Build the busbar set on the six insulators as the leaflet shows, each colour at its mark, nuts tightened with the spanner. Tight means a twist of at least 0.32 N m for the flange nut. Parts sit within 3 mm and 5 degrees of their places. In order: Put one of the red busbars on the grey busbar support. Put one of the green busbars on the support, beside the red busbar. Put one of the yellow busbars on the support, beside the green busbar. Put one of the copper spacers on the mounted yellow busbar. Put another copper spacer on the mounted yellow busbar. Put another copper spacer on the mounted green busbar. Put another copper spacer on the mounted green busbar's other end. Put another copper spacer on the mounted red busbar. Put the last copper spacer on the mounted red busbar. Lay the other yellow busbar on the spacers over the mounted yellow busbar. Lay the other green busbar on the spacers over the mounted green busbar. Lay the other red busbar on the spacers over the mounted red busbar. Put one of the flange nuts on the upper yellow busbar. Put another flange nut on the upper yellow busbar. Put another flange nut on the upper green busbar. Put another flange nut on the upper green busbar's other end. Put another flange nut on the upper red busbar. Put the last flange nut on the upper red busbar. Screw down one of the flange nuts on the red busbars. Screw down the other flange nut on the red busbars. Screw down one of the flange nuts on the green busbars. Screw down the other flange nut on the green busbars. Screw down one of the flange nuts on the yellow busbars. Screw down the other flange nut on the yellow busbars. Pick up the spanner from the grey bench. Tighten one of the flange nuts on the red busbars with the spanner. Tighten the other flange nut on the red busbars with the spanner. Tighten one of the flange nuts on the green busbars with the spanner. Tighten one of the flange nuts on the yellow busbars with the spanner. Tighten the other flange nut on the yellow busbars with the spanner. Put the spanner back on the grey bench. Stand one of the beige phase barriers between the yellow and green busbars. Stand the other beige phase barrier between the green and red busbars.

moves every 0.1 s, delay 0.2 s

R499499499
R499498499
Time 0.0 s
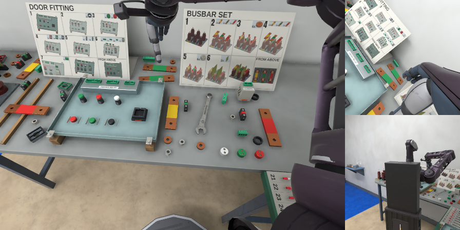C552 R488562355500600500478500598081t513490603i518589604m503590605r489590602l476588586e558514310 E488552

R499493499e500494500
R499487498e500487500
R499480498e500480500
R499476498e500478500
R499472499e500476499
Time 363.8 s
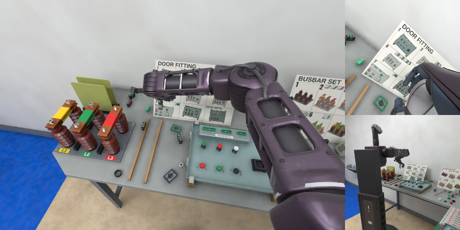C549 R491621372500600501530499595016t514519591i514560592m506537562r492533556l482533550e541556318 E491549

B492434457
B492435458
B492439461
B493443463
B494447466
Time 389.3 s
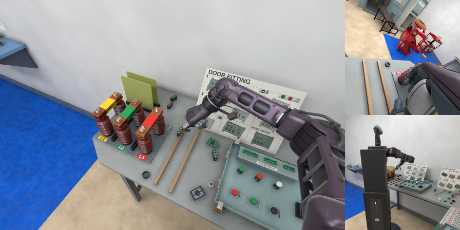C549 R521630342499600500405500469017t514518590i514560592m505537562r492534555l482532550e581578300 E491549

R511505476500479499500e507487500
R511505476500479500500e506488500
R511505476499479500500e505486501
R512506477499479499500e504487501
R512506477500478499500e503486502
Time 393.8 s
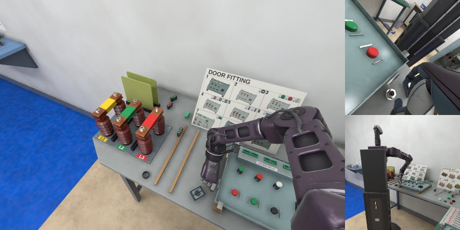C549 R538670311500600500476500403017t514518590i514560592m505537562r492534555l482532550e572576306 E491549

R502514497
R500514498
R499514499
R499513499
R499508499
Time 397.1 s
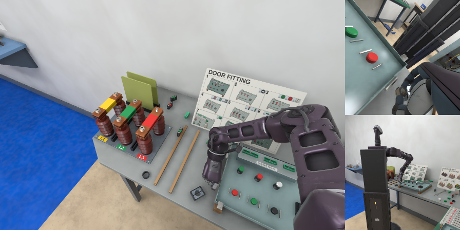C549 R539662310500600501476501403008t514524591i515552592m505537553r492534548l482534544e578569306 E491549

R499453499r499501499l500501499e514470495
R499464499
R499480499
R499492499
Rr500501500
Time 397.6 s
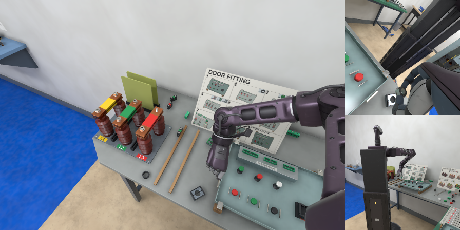C549 R539640310500600501476501403008t514524591i515552592m505538553r491535547l482535543e584556304 E491549

hold
hold
hold
Re506508495
Re507516493
Re510519490
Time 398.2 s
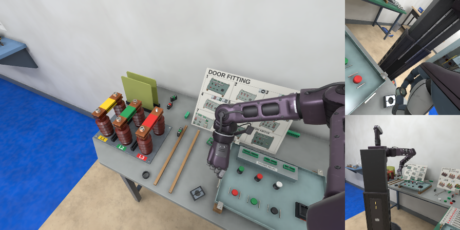C549 R539639310500600500476500403008t514524591i515552592m505538553r491536547l482535542e585556303 E491549

Re507515492
hold
hold
hold
R492497507500506500500
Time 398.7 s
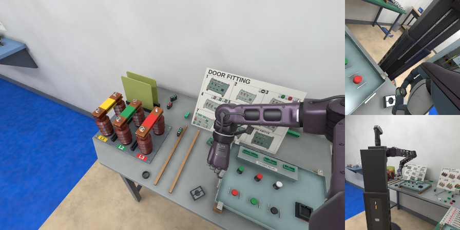C549 R539639310500600500476500403008t514524591i515552592m505538553r491536547l482535542e587562300 E491549

R486495515500512500500e491495508
R480494523500517500500e488494510
R477493526500519500500e487497510
R476493527500521500500e488499509
R477492526501521500500
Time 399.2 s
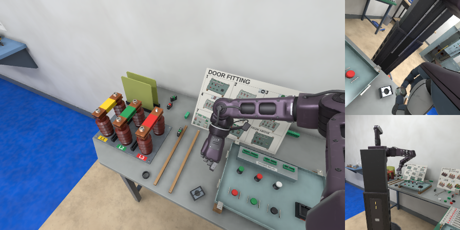C549 R532637318500600500457500410008t514524591i515552592m505538553r491536547l482535542e583561304 E491549

R477492526501521500500
R476492527501521500500
R476493527500521500500
R476492527500521500500
R476492527500521500500
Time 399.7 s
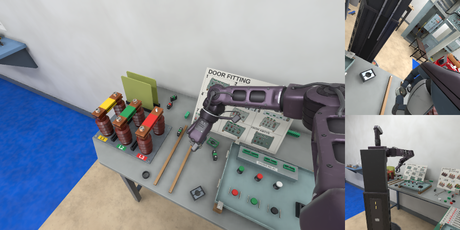C549 R521633332500600500427500431008t514524591i515552592m505538553r491536547l482535542e577561308 E491549

R477492526501520500500
R476492526501521500500
R476492526501521501500
R476492527501521501500
R476493527501521500500
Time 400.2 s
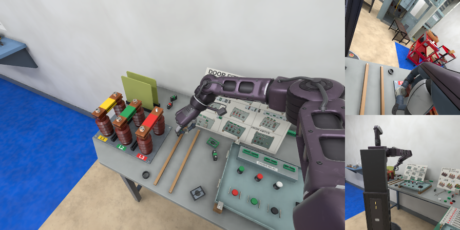C549 R508629347500600500406500465008t514524591i515552592m505538553r491536547l482535542e569560312 E491549

R477493526500521500500
R477493526500521500500
R477492526501520500500
R476491527501521500500
R476492526501521500500
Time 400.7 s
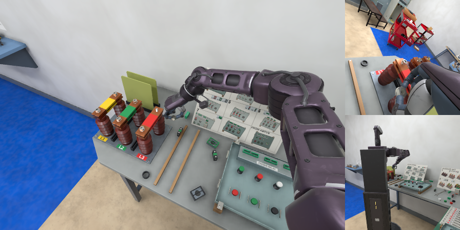C549 R498626360500600500400500496008t514524591i515552592m505538553r491536547l482535542e560559315 E491549

R476493526501521500500
R476492526501520500500
R477492525501520500500
R480493522500517500500
R485495516500513500500
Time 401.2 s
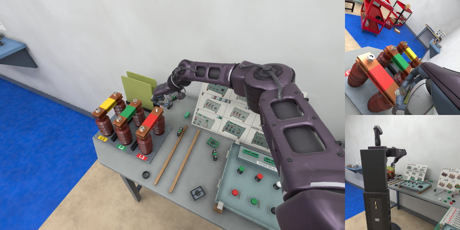C549 R486622374500600500406500535008t514524591i515552592m505538553r491536547l482535542e546556318 E491549

R491497509501508500500
hold
hold
hold
hold
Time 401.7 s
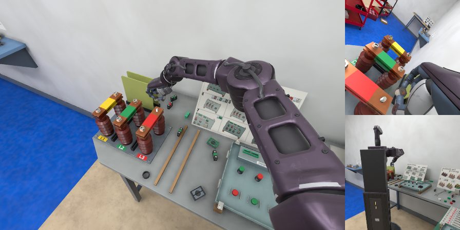C549 R483621378500600500410500544008t514524591i515552592m505538553r491536547l482535542e540556318 E491549

hold
Re504509499
Re505514499
Re506517498
Re504515498
Re502516498
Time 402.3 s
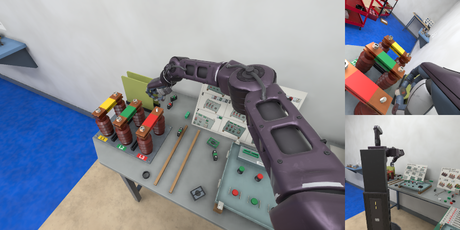C549 R483621378500600501410500544008t514524591i515552592m505538553r491536547l482535542e542560318 E491549

Re502516497
Re501516497
hold
hold
hold
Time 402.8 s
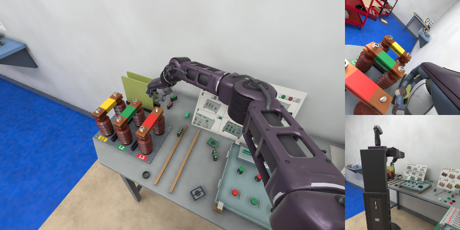C549 R483621378500600500410500544008t514524591i515552592m505538553r491536547l482535542e543567317 E491549

R498510498501500501500
R498520498501500503500
R498527498502500503500t500506498i502492495
R498524499502500503500
R498520499
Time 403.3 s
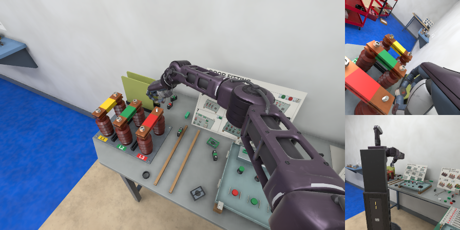C549 R483627378498600501410497544008t514524591i515552592m505538553r491536547l482535542e543572316 E491549

R498515498
R498509498
hold
hold
hold
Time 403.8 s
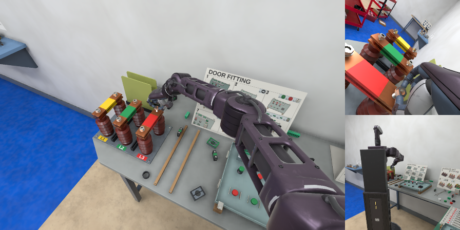C549 R482635378496600503410495544008t514524591i516551592m505538553r491536547l482535542e540576315 E491549

hold
hold
R499498499
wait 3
R500501498
R500503499
R500506499
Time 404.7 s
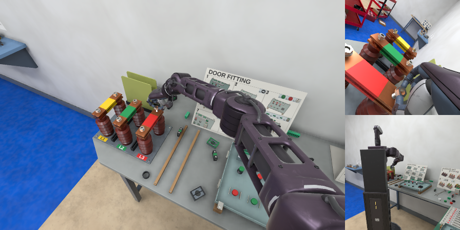C549 R482635378496600503410495544008t514524591i516551592m505538553r491536547l482535542e540576315 E491549

R499506499
hold
R499501498
Rt501507497i500493497
hold
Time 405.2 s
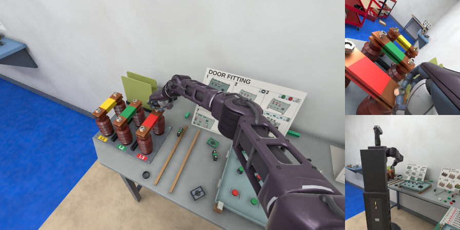C549 R482637378496600503410495544008t514524591i516551591m505538553r491536547l482535542e539577314 E491549

R499500499
hold
hold
R500500499500511500500
R500501499500522500500e517498500
R500501499500522500500e515503498
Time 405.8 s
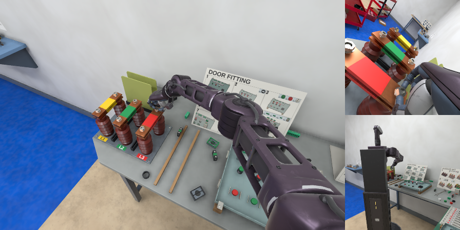C549 R482637378496600503411495544008t514524591i515551591m505538553r491536547l482535542e540577314 E491549

hold
R500500499500504500500
hold
hold
Rt501505497i501495498
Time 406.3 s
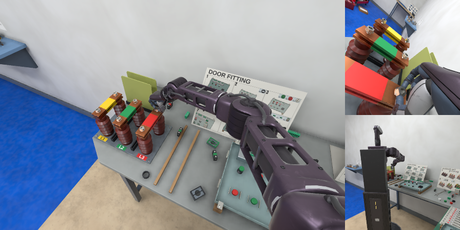C549 R482637378497600504423495564008t514524591i515551591m505538553r491536547l482535542e545577314 E491549

Rt500502499i500498499
Rt500499500i500501500
Rt500496500i500503500
R499500499t499494500i499505500
Ri499508500m500499504r500500501l500499503
Rt500498500i499506500m500499506r500498505
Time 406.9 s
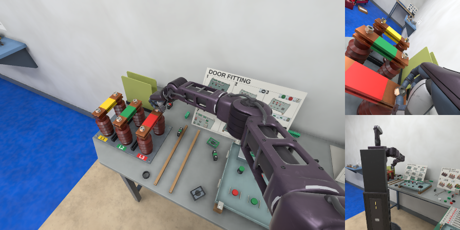C549 R483637378497600504423495564013t514521591i515554591m505538553r491536547l482535542e545577314 E491549

R499499499m500499506r500499504l501498505
R499498499m500500505l500500503
R498491498r500500502l500500502e502509496
R498482499m500500502l500500501e502514494
R500473499499500499500r500500502l500500501e501511496
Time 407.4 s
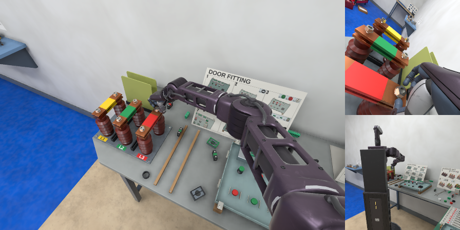C549 R482636378497600504423495564017t514518591i514560591m505536561r491535552l482534547e545578314 E491549

R500469500498500498500r500500502l500500501e498502499
R499470499498500498500e496498501
R498475499498500498500e496496501
R499485499r500500501
hold
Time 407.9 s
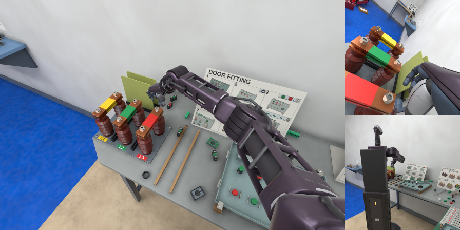C549 R482623378499600501423499564017t514518591i514560591m505536562r491534554l481534549e544580313 E491549

hold
hold
Rt500501500
Rt511506502i500506502m500500505r500500501
Rt531521500i500524507m499508526r500498512l501499504
Rt540537490i502544501m498544542r497519539l498505526
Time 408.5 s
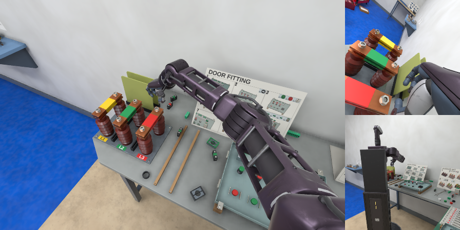C549 R482621378499600500423499564016t516520592i514562592m505536563r491534555l481534549e544580313 E491549

Rt530548478i507546491m499581524r495563540l489535538
Rt505549471i507533484m500578497r494587509l482563520
Rt491534478i506516488l487562495
Rt491515489i503504497r500521489l495530489
Rt498499502i499490509m500501500r500502499l500510492
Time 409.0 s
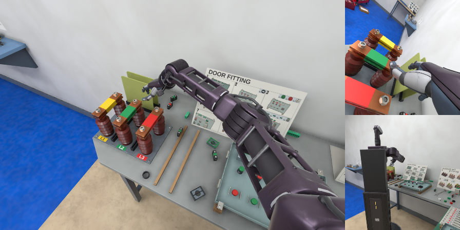C549 R482621378499600500423499564027t558578567i520616586m504618596r486606594l467581586e544580313 E491549

Rt497488509i493466522m499464516r501483511l500496503
Rt489476512i492442521m500425503r503441509l506467511
Rt479467507i496436510m502422470r505422479l513439496
Rt473465496i499458501m502454461r505442458l514444472
Ri501480497r502479462l504470467
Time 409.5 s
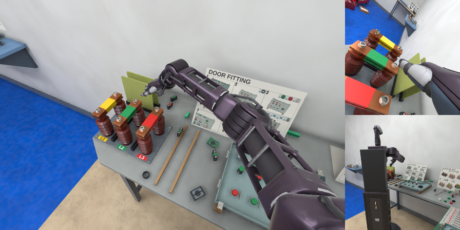C549 R482621378499600500423499564000t543569574i514573607m503564601r488573601l471576587e544580313 E491549

Ri500495499m500498492
Rt495497498i501497499m500499495r500500494l503500492
R499500498t498498499i501497499m500500496l501500496
R500502498502503503500t498498499e498521491
R504505498505506507500i500499500m500500499e499539482
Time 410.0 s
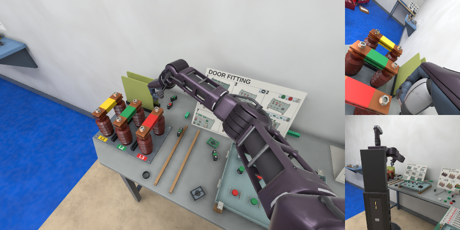C549 R482621378499600500423499564000t519539568i515541605m505537564r491534556l481532551e544580313 E491549

R507509498507510510500e498549474
R510509499508512512500e498547471
R510511499508512513500e496543469
R510511499509512512500e496537470
R508512498507510510500e496528474
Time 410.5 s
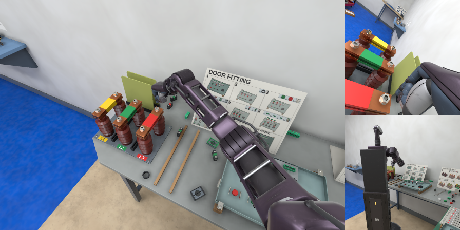C549 R485624378485598510434482573000t518537567i515540605m505537563r491534555l481532550e543600301 E491549

R505512498505508508500e497520480
R502515499
R500516499502502502500
R499511499
hold
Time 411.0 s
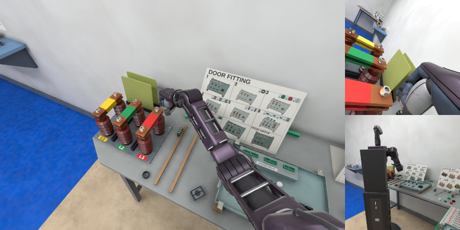C549 R488631379474594522448467579000t518537567i515540605m505537563r491534555l481532550e542609293 E491549

hold
hold
R495501494
R490502490
R484502488500500499500
R480501490
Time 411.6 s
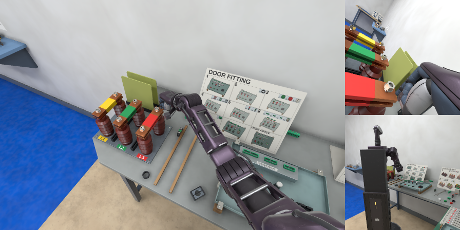C549 R486634377474594523448467579000t518537567i515540605m505537563r491534555l481532550e541611291 E491549

R475500492
R475500497i499504502
R488500506i499505502
R502500510i499503501
R514500510i500501500
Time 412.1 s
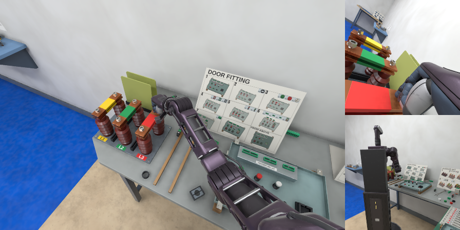C549 R479634375474594523448467579000t518537567i515539604m505537563r491534555l481532550e535612291 E491549

R519499507
R520499503500500500500
R518500498i501492498
R509500492i501493498
R498499489i500497499
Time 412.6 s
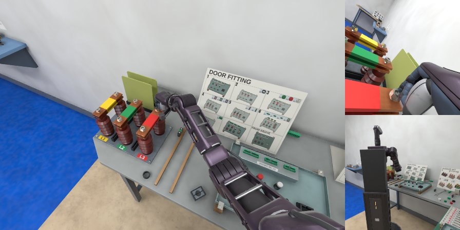C549 R486634379474594522448467579000t518537567i514545606m505537563r491534555l481532550e539610291 E491549

R486499489i500501500
R479500491
R475500493
R477500498
R489500505i499507503
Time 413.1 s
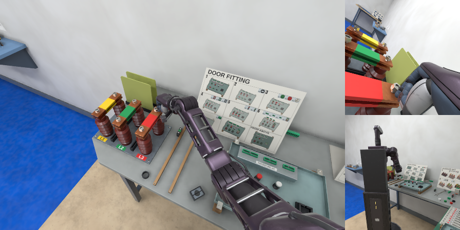C549 R482634375474594522448467579000t518537567i516534602m505537563r491534555l481532550e534612289 E491549

R502500509i499502501
R513500510
R518499507i500502501
R520499503
R519500499
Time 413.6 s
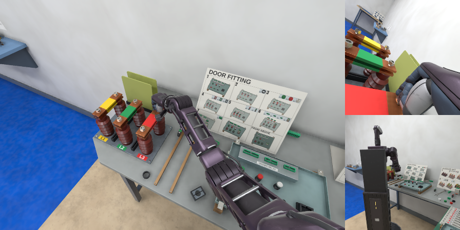C549 R481634378474594522448467579000t518537567i514544606m505537563r491534555l481532550e536610292 E491549

R509500493i500494498
R498499489i501493498
R486500489i500497499
R479500490i500498500
R475500493i500501500
